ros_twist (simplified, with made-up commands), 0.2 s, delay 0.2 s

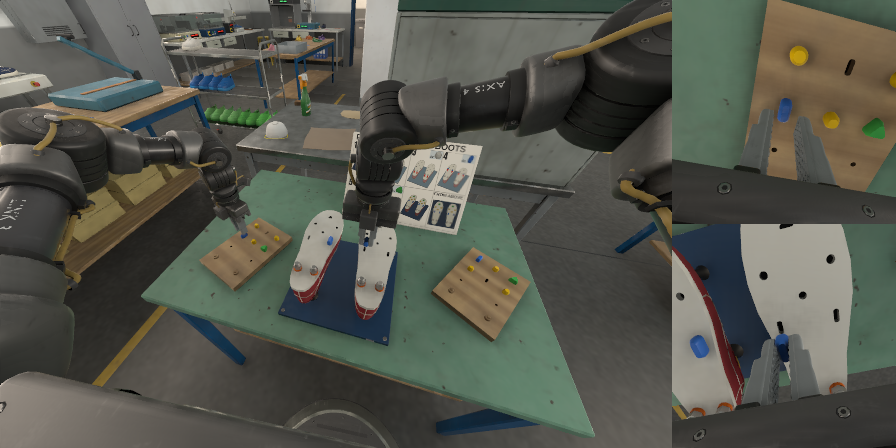R 486 -1 194, 0 0 -100, -10 -99 0, 11. L 589 409 58, 0 0 -100, -44 -90 0, 21. Base. Camera 131 14 593, 70 11 -71, 16 -99 0

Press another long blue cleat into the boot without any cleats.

right_twist: {linear: {x: 0.000, y: 0.000, z: 0.000}, angular: {x: 0.00, y: 0.00, z: 0.00}}
right_gripper: {position: 0.000}
left_twist: {linear: {x: 0.000, y: 0.000, z: 0.000}, angular: {x: 0.00, y: 0.00, z: 0.00}}
left_gripper: {position: 0.021}
cmd_vel: {linear: {x: 0.000, y: 0.000}, angular: {z: 0.00}}
